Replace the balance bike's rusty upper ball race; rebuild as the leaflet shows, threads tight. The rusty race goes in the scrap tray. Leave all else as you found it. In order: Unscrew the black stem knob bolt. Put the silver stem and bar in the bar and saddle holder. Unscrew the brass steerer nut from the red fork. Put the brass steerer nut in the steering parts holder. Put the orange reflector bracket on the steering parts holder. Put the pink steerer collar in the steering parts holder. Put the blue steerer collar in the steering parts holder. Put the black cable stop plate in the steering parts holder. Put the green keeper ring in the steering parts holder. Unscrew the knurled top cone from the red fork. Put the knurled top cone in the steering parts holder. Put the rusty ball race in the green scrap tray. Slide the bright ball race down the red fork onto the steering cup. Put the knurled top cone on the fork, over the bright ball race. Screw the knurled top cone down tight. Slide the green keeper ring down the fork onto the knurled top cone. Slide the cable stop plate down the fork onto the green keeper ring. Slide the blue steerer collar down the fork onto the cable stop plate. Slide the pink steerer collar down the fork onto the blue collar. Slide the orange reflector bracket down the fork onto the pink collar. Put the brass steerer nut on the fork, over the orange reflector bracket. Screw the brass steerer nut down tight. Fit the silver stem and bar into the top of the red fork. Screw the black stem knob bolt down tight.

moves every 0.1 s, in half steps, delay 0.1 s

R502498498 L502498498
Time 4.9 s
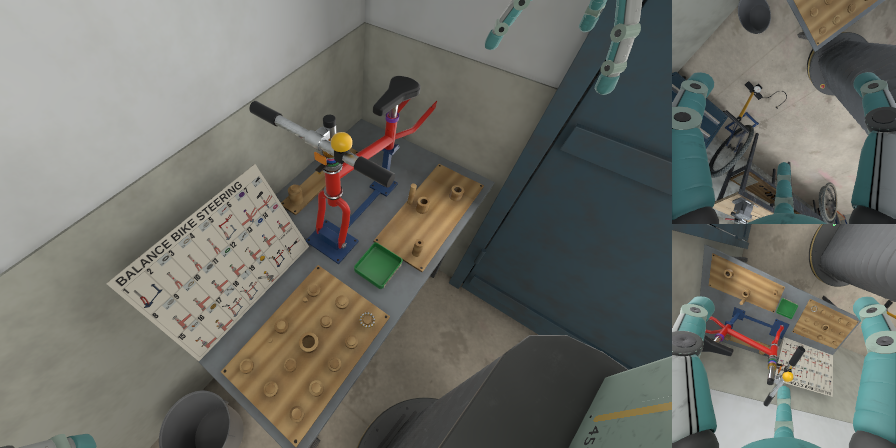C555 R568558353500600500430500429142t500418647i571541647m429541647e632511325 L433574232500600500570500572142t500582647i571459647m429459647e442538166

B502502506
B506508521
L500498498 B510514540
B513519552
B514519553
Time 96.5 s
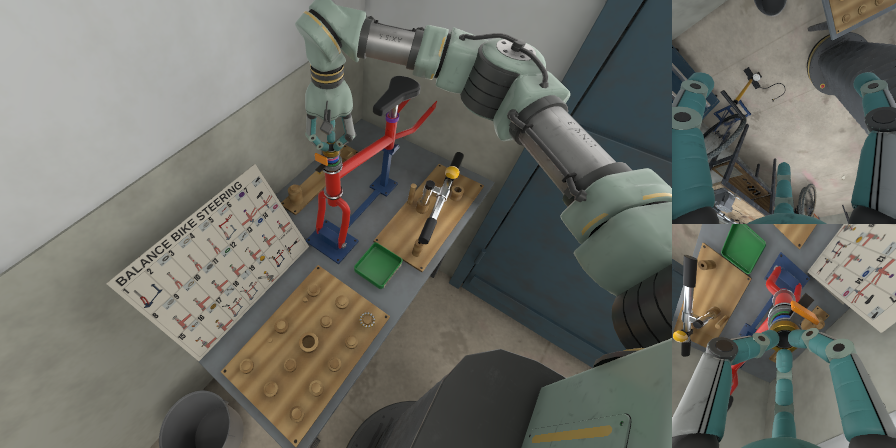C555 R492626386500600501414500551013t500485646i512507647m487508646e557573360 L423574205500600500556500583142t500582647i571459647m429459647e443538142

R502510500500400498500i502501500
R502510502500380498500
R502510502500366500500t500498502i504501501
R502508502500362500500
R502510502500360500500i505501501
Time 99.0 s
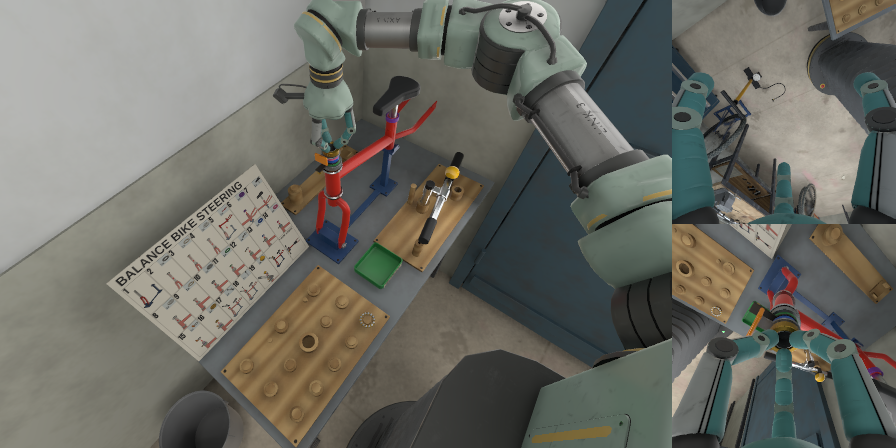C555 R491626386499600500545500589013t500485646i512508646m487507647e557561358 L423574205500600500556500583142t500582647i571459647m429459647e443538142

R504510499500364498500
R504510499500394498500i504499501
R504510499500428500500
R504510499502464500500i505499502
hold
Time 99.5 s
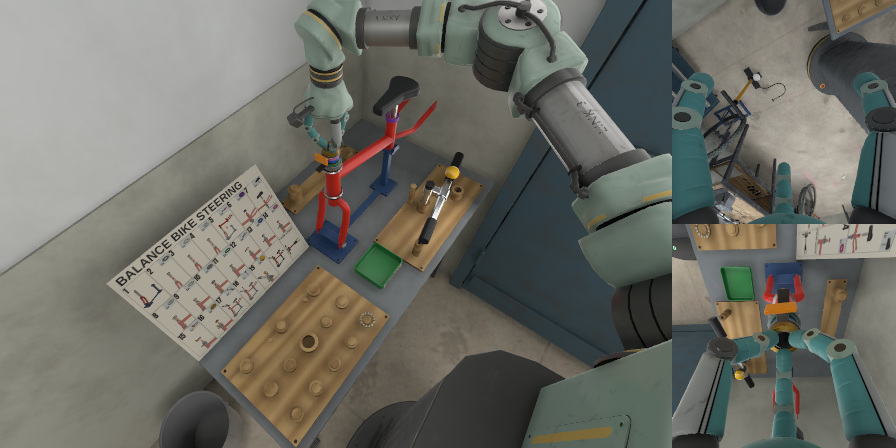C555 R491626386500600500462500592014t500485646i512507646m487508647e556559358 L423574205500600500556500583142t500582647i571459647m429459647e443538142

hold
hold
R506506501t500493502i506502501m498501500
R506500501500504498500i506503501
R506494499500514500500
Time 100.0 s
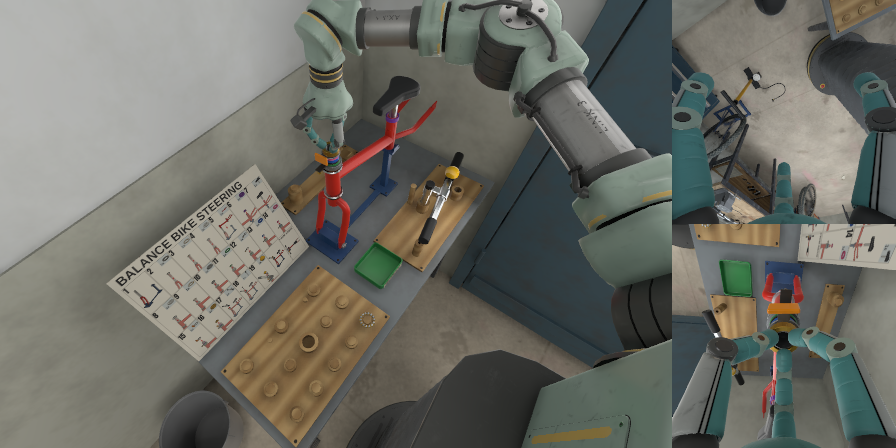C555 R491626386500600500456499590015t500484647i514506647m487508647e556559358 L422574205500600500556500583142t500582647i571459647m429459647e443538142

R504492497500526500500t500498501i500502501m501499500
R504490497500552500500t500511496i489496496m509495496
R504492497500576500500t500521490i477489487m520489488
R504494497500602500500t500526485i470484478m527484479
R502496498500616500500t500496502i505503503m494503503
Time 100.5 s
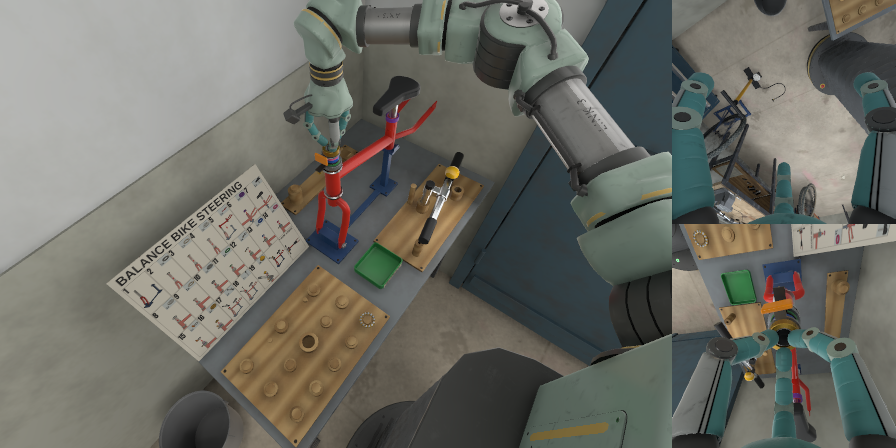C555 R491625386500600500482500598003t500489645i508504644m493504643e557559358 L423574206500600500556500583142t500582647i571459647m429459647e443538142

R502498500500626500500m492505505
R502498500500628500500t500493504
R502498498500630502500
R504498497500630502500
R504498497500630500500
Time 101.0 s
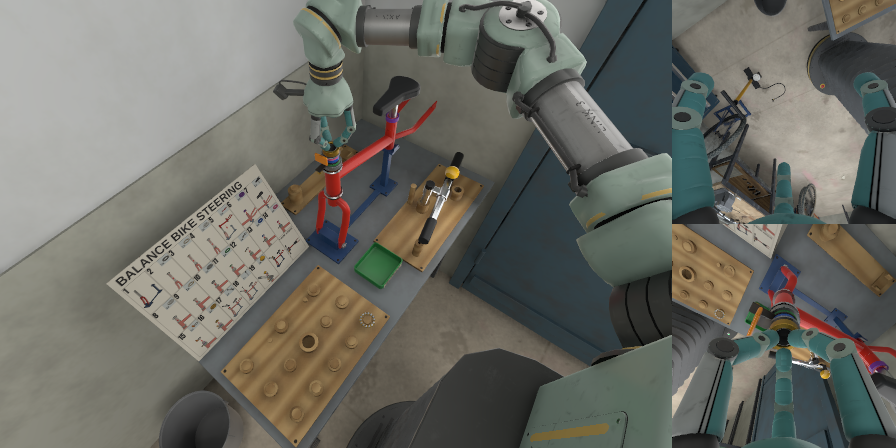C555 R491625386500600500567500575013t500485647i513507646m488507646e557560358 L422574206500600500556500583142t500582647i571459647m429459647e443538142

R504498497500628500500
R502496498500628500500
R502496498500628500500
R504498499500630500500
R504498497500630500500
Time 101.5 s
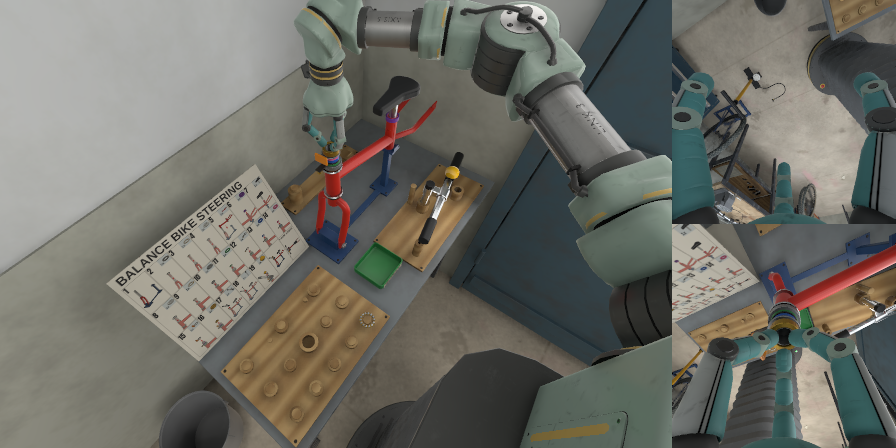C555 R491625386500600500599500488014t500485647i513507647m487507647e557562359 L423574206500600500556500583142t500582647i571459647m429459647e443538142

R504498497500628500500
R502496498500628500500
R502498498500628500500
R502498498500630500500
R502498498500630500500
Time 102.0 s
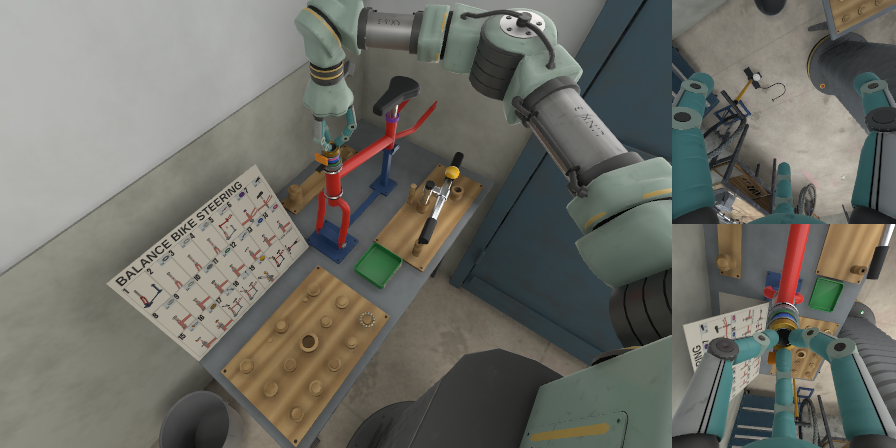C555 R491624386500600500547500412014t500485647i513507647m487507647e557564359 L423574206500600500556500583142t500582647i571459647m429459647e443538142

R502496498500630500500
R502498498500628500500
R504498497500628500500
R504498497500628500500
R502498500500630500500
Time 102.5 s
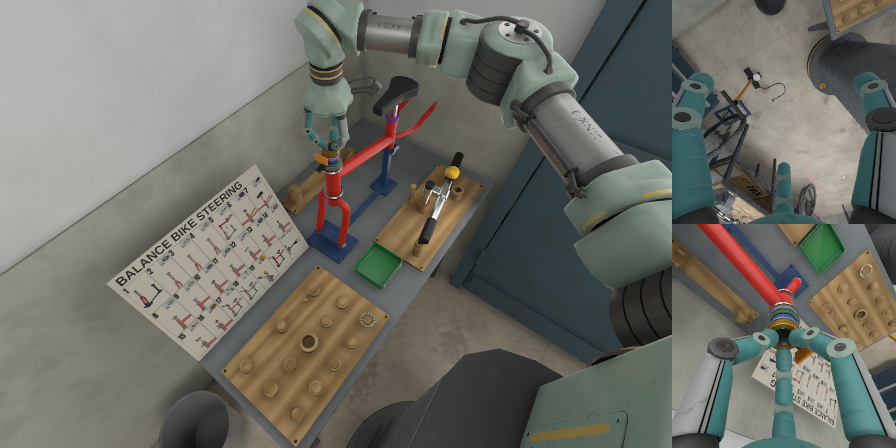C555 R491625386500600500454500411014t500485647i513507647m487507647e557567359 L423574206500600500556500583142t500582647i571459647m429459647e443538142

R502498498500630500500
R502498498500630500500
R502496498500628500500
R504498497500624500500
R502500498500600502500
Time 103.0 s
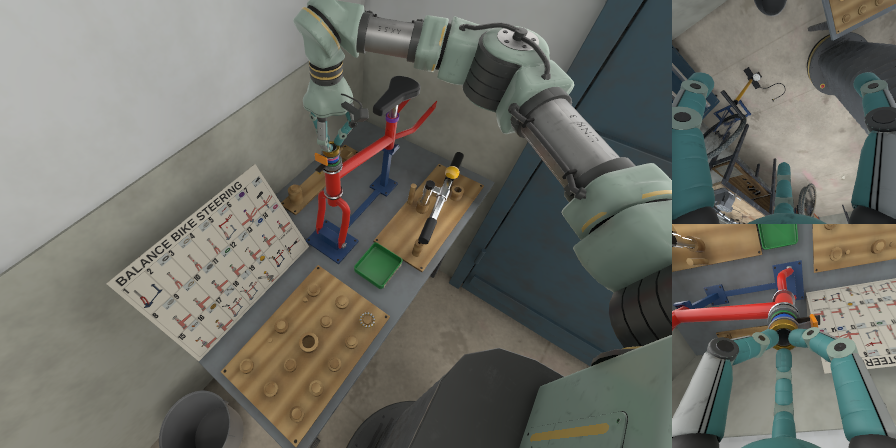C555 R491625386500600500401500487014t500485647i513507647m487507647e557570359 L423574206500600500556500583142t500582647i571459647m429459647e443538142

R504506497500570500500
R504512499500540500500
R502514500500520500500
R502512498500504500500
R502512498500488500500i500501500
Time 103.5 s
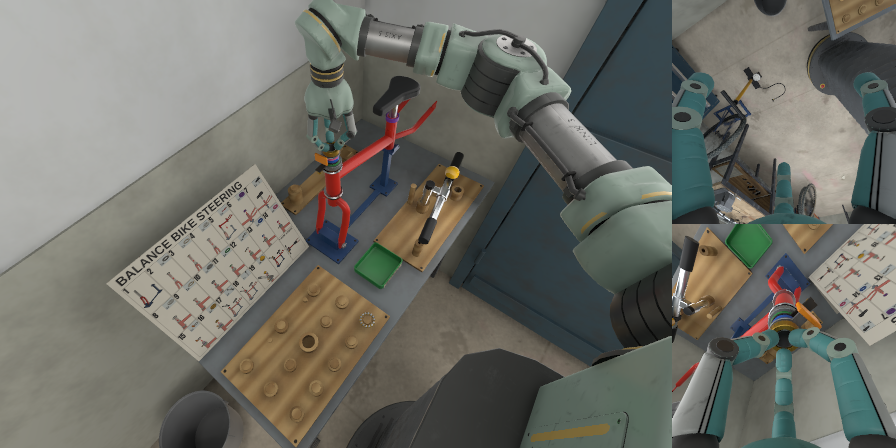C555 R492626386500600500408500538014t500485646i513507647m487507646e557572360 L423574206500600500556500583142t500582647i571459647m429459647e443538142

R502512498500460500500
R502510500500432500500
R502510502500402500500t500498501
R502510502502380500500
R502510502502368500500i502500501
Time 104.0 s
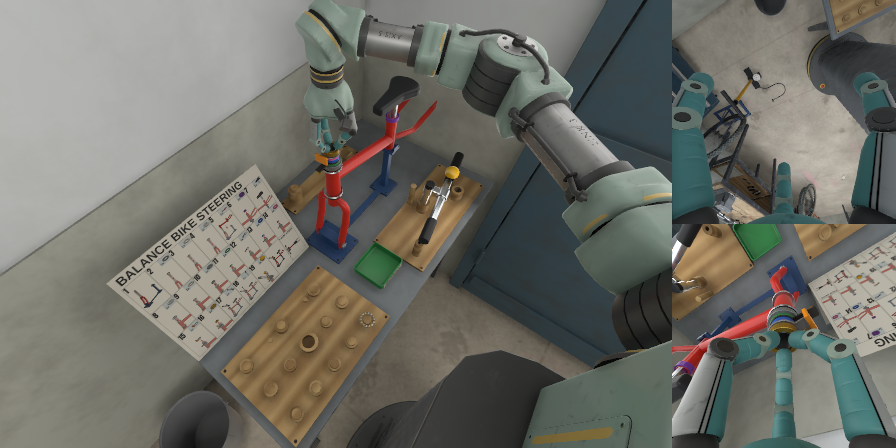C555 R491626386500600500400500507012t500486646i512508646m487507647e557571360 L422574205500600500556500583142t500582647i571459647m429459647e443538142

R502510502500364500500t500497502i503501502
R502510502500364500500
R502510502500364500500
R502510502500364500500i503501502
R502510502500364500500t500497502i504501502
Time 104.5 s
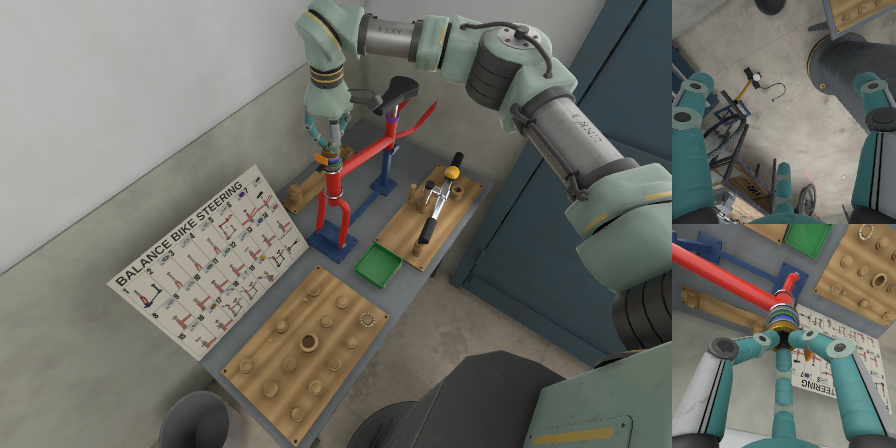C555 R491626386500600500430500428012t500486646i512507646m487507646e557568359 L423574205500600500556500583142t500582647i571459647m429459647e443538143

R502510502500362500500t500496502
R502510502500362500500m499502501
R502512500500362500500i504501502
R502510500500364500500t500495502
R502512500500364500500
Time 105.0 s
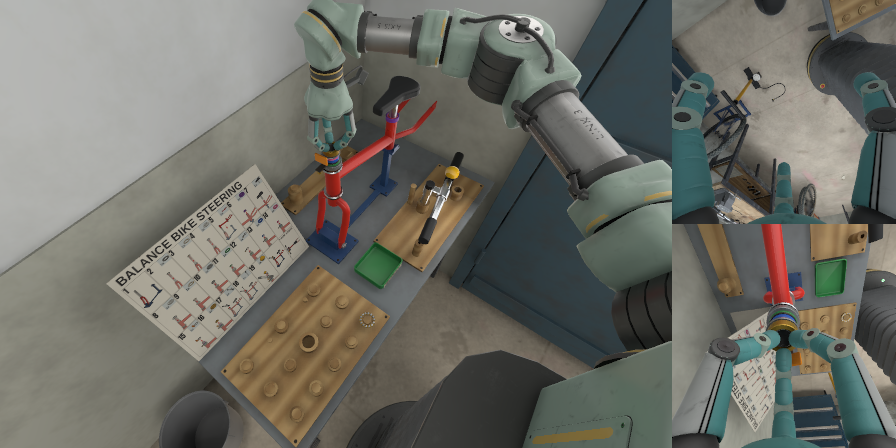C555 R491626386500600500532500405012t500486646i512508646m488507646e557565359 L423574205500600500556500583142t500582647i571459647m429459647e443538143

R502512500500364500500
R502512500500364500500t500494502i505501502m498503501
R502512500500364500500
R502510500500362500500
R502510498500362500500
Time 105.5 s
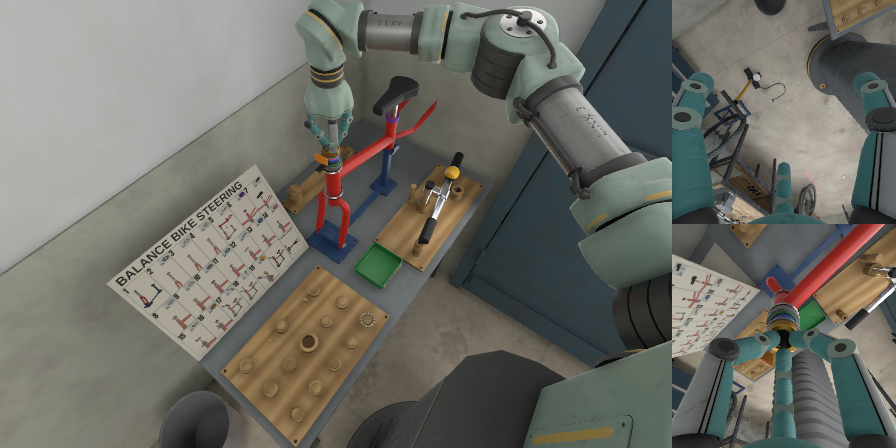C555 R492626386500600500597500475012t500486646i512508646m488507646e557563359 L423574205500600500556500583142t500582647i571459647m429459647e443538143

R502510498500362500500t500493503
R502510498500364500500
R502510498500364498500i506499503
R502510498500364498500m497503502
R504510497500364498500t500493503
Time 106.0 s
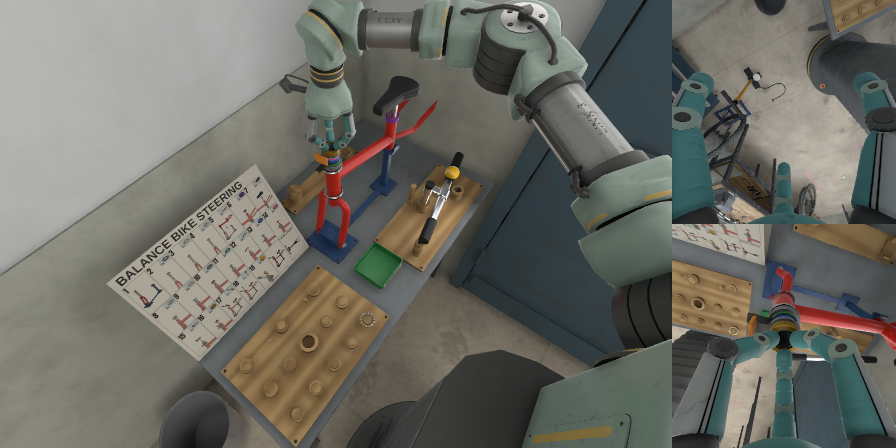C555 R491626386499600501574500568013t500486646i512509646m487508646e557561358 L423574206500600500556500583142t500582647i571459647m429459647e443538142

R504512497500364498500
R504512497500364498500i507499502
R504512497500368498500
R504512497498396498500i507499502
R504512497498430498500m498501501
